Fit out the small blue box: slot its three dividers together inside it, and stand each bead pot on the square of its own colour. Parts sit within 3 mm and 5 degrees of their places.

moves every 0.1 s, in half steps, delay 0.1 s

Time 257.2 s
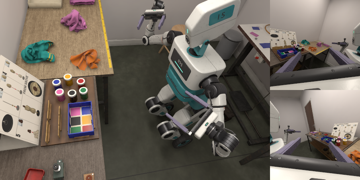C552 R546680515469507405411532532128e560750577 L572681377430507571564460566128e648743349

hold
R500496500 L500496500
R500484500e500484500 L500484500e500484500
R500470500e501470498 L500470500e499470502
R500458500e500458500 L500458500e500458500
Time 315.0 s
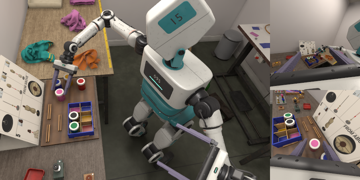C552 R418737422476570433406500534070e482675524 L548651316415507553546460579128e628714305

R500510500
R500510500
R500508500
hold
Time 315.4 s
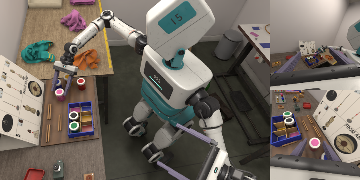C552 R418739422476570433406500534070e482676523 L548651316415507553546460579128e628714305

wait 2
R500498500500500500474
hold
R500500500
hold
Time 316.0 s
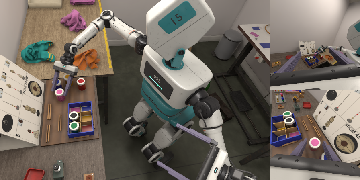C552 R418739422476570433406500534049e482676523 L548651316415507553546460579128e628714305

hold
hold
R500488500500500500494
R500460500
R500428498
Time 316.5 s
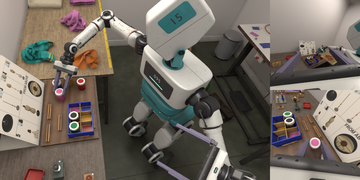C552 R418735422476570433406500534049e482675524 L547651316415507553546460579128e628714305

R504408496
R516408486500502500500
R538428466500510500500
R558454446498518502500
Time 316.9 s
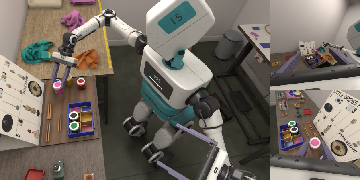C552 R422717419474570434407500537049e483674524 L547651316415507553546460579128e628714305

R570480436498522502500e486486486 Le500500500
R572496434498522498500
R568500436498522498500
R558510450498518498500
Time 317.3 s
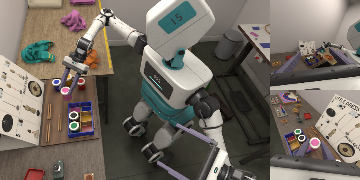C552 R437714404462570439415499552049e478670519 L548651316415507553546460579128e628713305

R536520468498510498500
R518524484
R506514494
hold
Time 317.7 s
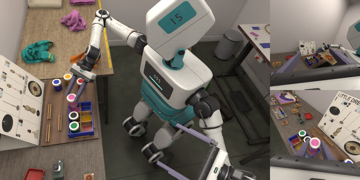C552 R443718400460570440417501556049e474670515 L547651316415507553546460579128e628713305

hold
R500500502500502500500
hold
hold
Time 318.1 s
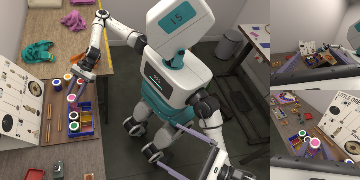C552 R443718400460570441417501556049e474670515 L548651316415507553546460579128e628714305

R500520500
R498544500
R498558500
R500558500
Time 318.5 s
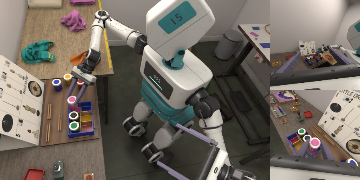C552 R442727400460570441417501556049e474672514 L547651316415507553546460579128e628714305

R500550500
R500542500
R500532500e496502492
R500522500502500500510
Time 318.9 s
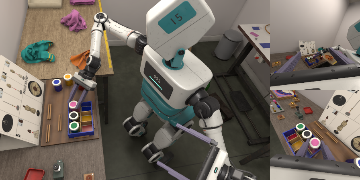C552 R442736400460570440417501556049e473674513 L547651316415507553546460579128e628713305

R502512500502500500508
hold
hold
hold
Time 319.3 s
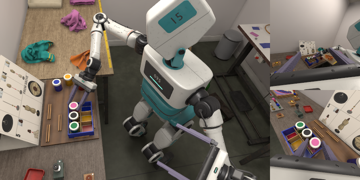C552 R443738400460570441417500556057e473674513 L548651316415507553546460579128e628713306

hold
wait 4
R502476506
R506452516500500500513
R510442536
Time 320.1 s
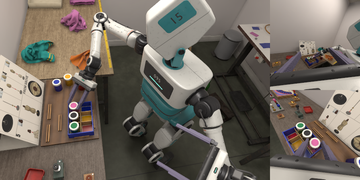C552 R443733401460570441417500556057e474673515 L547651316415507553546460579128e628713306

R512444556
R508464576502500500500
R505488588
R503500592502500498500e592528565
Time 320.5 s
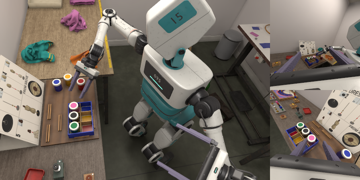C552 R445725417460571442417499556070e489675530 L548651316415507553546460579128e628713306

R501502594504500496500e594534559
R501502594e594532545
R501504590
R500514574504500498500
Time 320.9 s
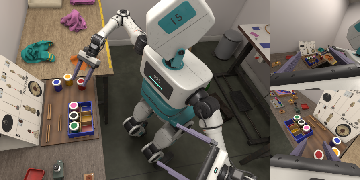C552 R446725438461572443417500556070e511681541 L548651316415507553546460579128e628713305

R498524552
R496534528
R496536510
R498522502
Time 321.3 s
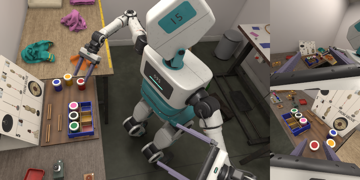C552 R445732445462573444417500556070e517682542 L548651316415507553546460579128e628714305

hold
hold
R500502498
R500506498
R500510498
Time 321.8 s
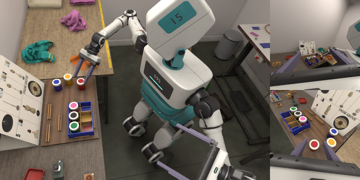C552 R445733445462573444417500556070e517682542 L548651316415507553546460579128e628714305

R500510500
R500510500
R500510500
R500512500
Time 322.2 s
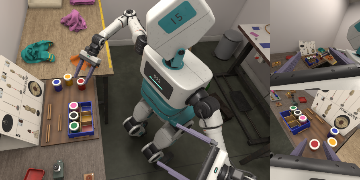C552 R445735445462573444417500556070e517681542 L548651316415507553546460579128e628713305

R500512500e500504500
R500510500e500504500
R500510500e500502500
R500512500e500504500
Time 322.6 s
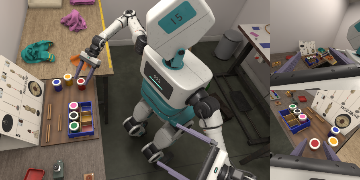C552 R445737445462573444417500556070e517682542 L548651316415507553546460579128e628713305

Re500504500
hold
hold
hold
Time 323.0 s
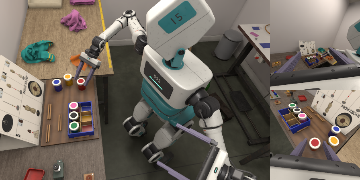C552 R445739445462573444417500556070e516682542 L548651316415507553546460579128e628714305

R500500500500500500474
hold
hold
hold
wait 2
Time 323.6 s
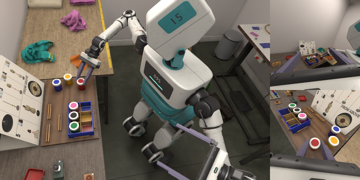C552 R445739445462573444417500556048e516682542 L548651316415507553546460579128e628713305

hold
R500500500500500500495
R500486500
R500460500
R500434498
R502412496
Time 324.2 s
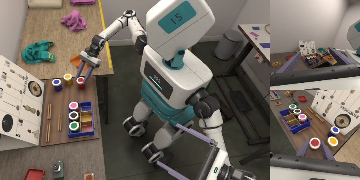C552 R445733445462573444418500557048e517682542 L547651316415507553546460579128e628713305

R504412480
R510426454
R514452428
R517478412
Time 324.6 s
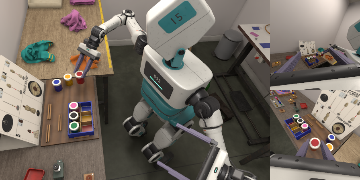C552 R446715438462574444418500557048e506679539 L548651316415507553546460579128e628713305

R521496404
R523500402
R523498404
R525500404
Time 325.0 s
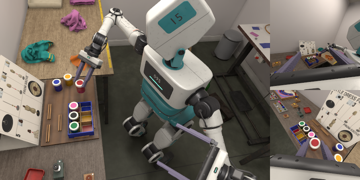C552 R451714417461574444417500557048e485673526 L547651316415507553546460579128e628713305

R525500404e415470407
R525498406e427462400
R527498406e435470396
R529498406e445476388
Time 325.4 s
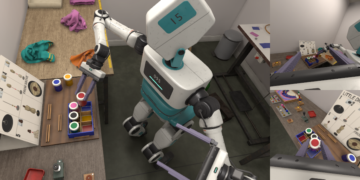C552 R457714395461574444418499557048e468666504 L547652316415507553546460579128e628714305

R527500408e457476388
R525500412
R522508430
R514522460
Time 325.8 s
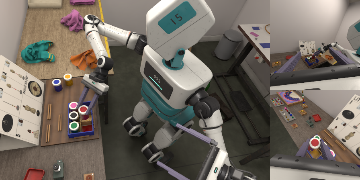C552 R463715375462574444418500557048e460663481 L548652316415507553546460579128e628713305

R504522482
R502510494
hold
hold
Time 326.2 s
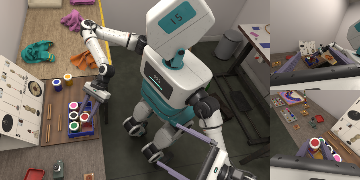C552 R464718371462573444417500556048e459664478 L547651316415507553546460579128e628714305

R500522502
R500544500
R500558500
R500560500e498528492
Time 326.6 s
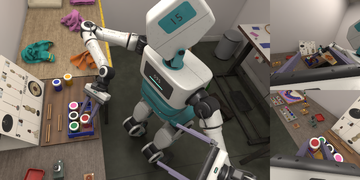C552 R464725371461573444417500556048e459669477 L547651316415507553546460579128e628714305

R500552500
R500540500
R500530500
R500522500500500500510
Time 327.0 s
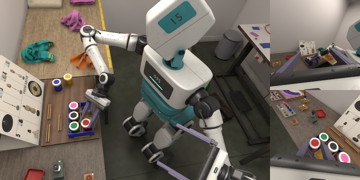C552 R464736371462573444417500556048e458674476 L548651316415507553546460579128e628714305

R500512502500500500509
hold
hold
hold
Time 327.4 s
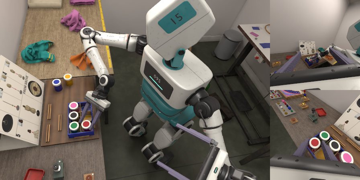C552 R464738371462573444417500556058e458675477 L548651316415507553546460579128e628714305

R500500500
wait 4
R506472506
R508444518500500500513
R494438544e510462558
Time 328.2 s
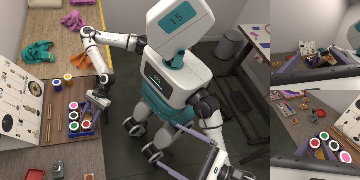C552 R464732373461573444417500556057e459672479 L548651316415507553546460579128e628714305

R478448570
R465470586
R455492592
R449500592500500502500
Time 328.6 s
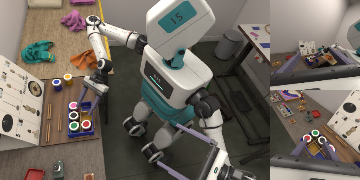C552 R457724391462573444417500556070e466670502 L548652316415507553546460579128e628714305

R451502592
R451502594500500500500
R449500594498500500500
R449500594
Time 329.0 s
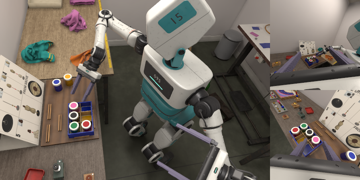C552 R446724412461572443417500556070e484674525 L548651316415507553546460579128e628714305

R449502596e580520559
R449502594e574522548
R449500594500500502500e566520538
R449500594e558514530
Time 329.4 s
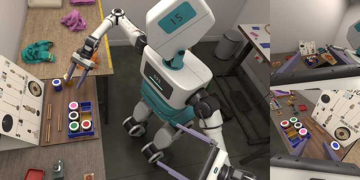C552 R435725433461572442417500556070e500678536 L548651316415507553546460579128e628713305

R453502592e546514520
R457508578
R464520558
R476534534
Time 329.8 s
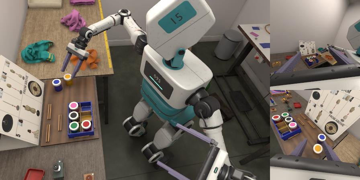C552 R425727450461571442417500556070e508680540 L548651316415507553546460579128e628714305

R486538512
R494526502
hold
hold
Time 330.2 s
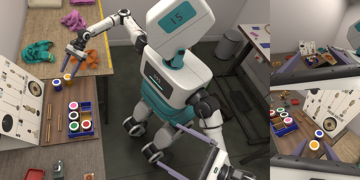C552 R423732452461572442417500556070e507680539 L548651316415507553546460579128e628714305

hold
R500502500
R502508500
R502510500
R500510502
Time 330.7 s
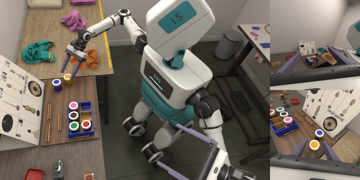C552 R424733452461572442417500556070e507680539 L548651316415507553546460579128e628713305

R500512502498500500500
R500512500
R500512500
R500512500
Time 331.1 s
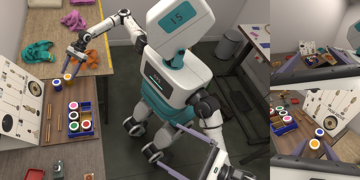C552 R424736452461571442417500556070e508680540 L548651316415507553546460579128e628713305

R500510500
R500510498
R500510500
hold
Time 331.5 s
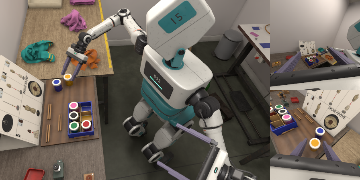C552 R424738452461571442417500556070e507679539 L548651316415507553546460579128e628713305

hold
hold
R500500500500500500474
hold
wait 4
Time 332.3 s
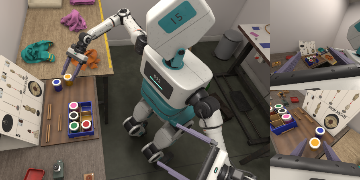C552 R424739452461571442417500556058e507679539 L548651316415507553546460579128e628713305

hold
hold
R500490500
R500466500500500500495
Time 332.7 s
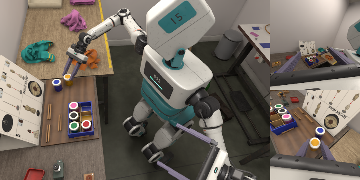C552 R424738452461571442417500556048e507679539 L547651316415507553546460579128e628714305

R500438498
R502414496e502508500
R508410486e496510498
R520422464
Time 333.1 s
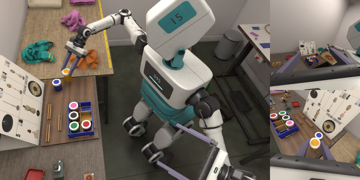C552 R424721451461571442417500556048e508680539 L548651316415507553546460579128e628714305

R534446440
R542474424
R547492416
R549498414
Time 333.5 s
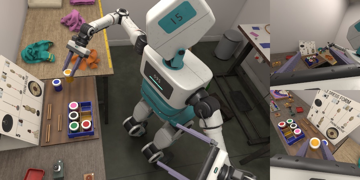C552 R433714436460571442417500556048e501678537 L547651316415507553546460579128e628713305

R549500414
R549500414500500500500
R549500414
R547500414
